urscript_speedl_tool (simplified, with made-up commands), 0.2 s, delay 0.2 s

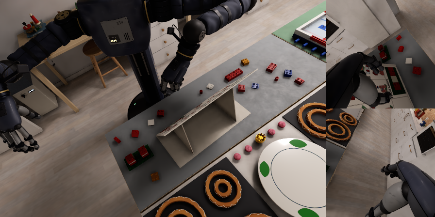R -504 462 263, 0 100 0, 29 0 -96, 96, tips 15 -12 123, 21 106 124, 4 106 125, -13 107 122, -28 104 102. L -56 563 468, 0 100 -2, 78 1 63, 52, tips 15 -13 124, 24 -80 125, 6 -80 125, -10 -40 66, -21 -39 60. Base. Camera 796, -15 83 54, 98 17 0

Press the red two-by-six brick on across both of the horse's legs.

right: speedl(in_tool([0.000, 0.000, 0.000, 0.00, 0.00, 0.00]), a=5)
right: rq_move(0)
right: set_thumb([0.000, 0.000, 0.000])
right: set_index([0.000, 0.000, 0.000])
right: set_middle([0.000, 0.000, 0.000])
right: set_ring([0.000, 0.000, 0.000])
right: set_little([0.000, 0.000, 0.000])
left: speedl(in_tool([0.113, 0.147, 0.063, -0.01, 0.00, 0.71]), a=5)
left: rq_move(118)
left: set_thumb([0.000, 0.000, 0.000])
left: set_index([0.000, 0.000, 0.000])
left: set_middle([0.000, 0.000, 0.000])
left: set_ring([0.000, 0.000, 0.000])
left: set_little([0.000, 0.000, 0.000])
set_base([0.000, 0.000, 0.00])
